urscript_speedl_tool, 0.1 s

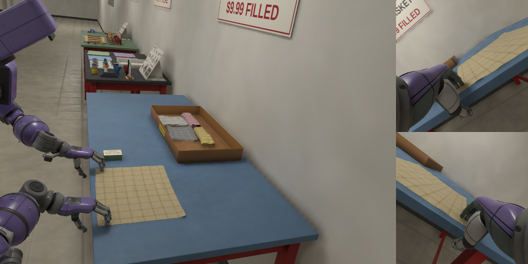R -252 695 833, 39 91 13, 86 -41 30, 59, tips 15 10 124, 21 84 125, 4 85 125, -13 84 121. L -358 695 1152, 39 91 13, -87 41 -28, 60, tips 15 -10 125, 21 -84 125, 4 -85 125, -13 -84 122. Base. Camera 694, 5 37 93, 99 -12 0

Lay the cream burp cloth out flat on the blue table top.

speedl(in_tool([0.000, -0.018, -0.001, -0.31, 0.00, 0.00]), a=5) # right
rq_move(103) # right
set_thumb([0.000, 0.000, 0.000]) # right
set_index([0.000, 0.000, 0.000]) # right
set_middle([0.000, 0.000, 0.000]) # right
set_ring([0.000, -0.015, 0.000]) # right
speedl(in_tool([-0.001, 0.018, -0.001, 0.31, -0.01, 0.00]), a=5) # left
rq_move(103) # left
set_thumb([0.000, 0.000, 0.000]) # left
set_index([0.000, 0.000, 0.000]) # left
set_middle([0.000, 0.000, 0.000]) # left
set_ring([0.000, 0.014, 0.000]) # left
set_base([0.000, 0.000, 0.00])
